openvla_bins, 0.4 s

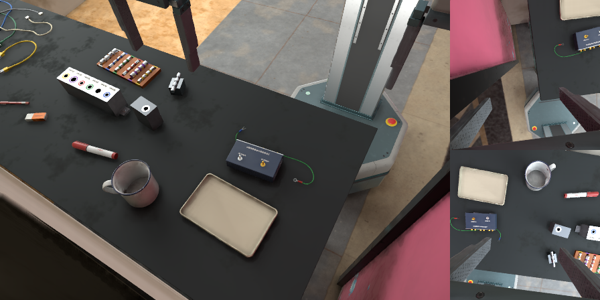R -116 -185 592, 11 54 83, -84 -39 37, 128. L 331 -88 484, 11 54 83, -84 -39 37, 128. Camera 661, -11 -54 -83

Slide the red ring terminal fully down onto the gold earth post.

164 151 126 123 113 106 175 128 128 128 128 128 128 255
